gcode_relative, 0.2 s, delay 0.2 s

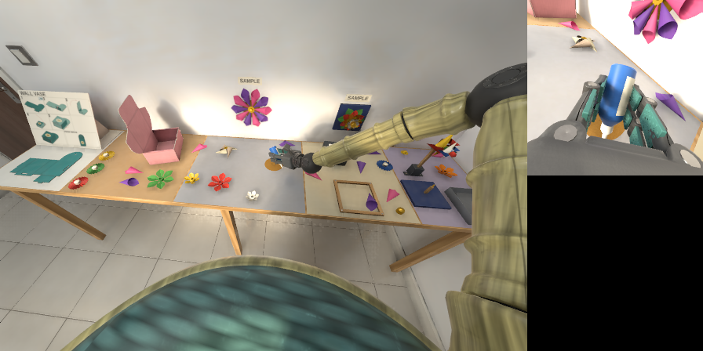R 796 123 848, 53 73 -43, 81 -59 1, 36. Base. Camera 126 18 1449, 65 16 -75, 25 -97 0

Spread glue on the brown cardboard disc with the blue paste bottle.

G91 G1 X13.5 Y20.5 Z-2.0 A0.0 B0.0 C0.0 S31.2
